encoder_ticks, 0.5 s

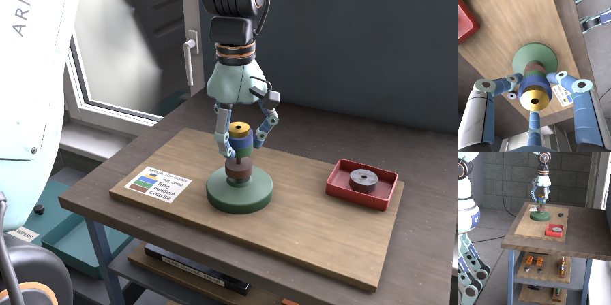R joints -5 20 107 -2 45 -114, 455 37 127, 0 -1 -100, -50 87 -1, 44, tips 0 -30 146, 26 16 146, -25 15 146. Torso joints 285. Base. Camera -65 -233 494, 73 40 -55, 47 -88 -3
1993,2280,3270,2028,2559,751,44,0,-30,146,26,16,146,-25,15,146,285,0,0,2048

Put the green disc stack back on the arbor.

1994,2310,3282,2030,2515,755,43,0,-31,146,27,16,146,-26,15,146,285,0,0,2048
